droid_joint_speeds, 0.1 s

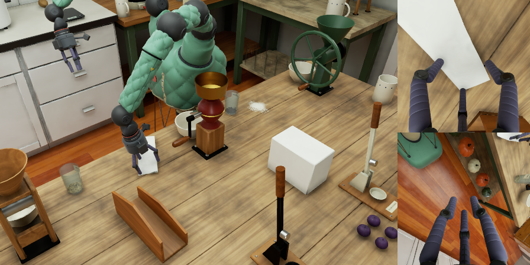R joints 3 9 44 78 10 50 -10, 521 -116 217, -1 47 -88, -1 88 47, 32. L joints 23 43 22 72 -40 51 66, 513 411 13, -21 12 -97, -84 49 24, 86. Torso joints 267. Camera 978 1318 958, -49 -61 -62, -78 63 0

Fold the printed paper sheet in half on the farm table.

[0.03, 0.03, -0.05, -0.05, 0.00, 0.07, -0.03, 0.69, 0.00, 0.01, 0.00, -0.01, 0.00, 0.00, -0.01, 0.16, -0.001]
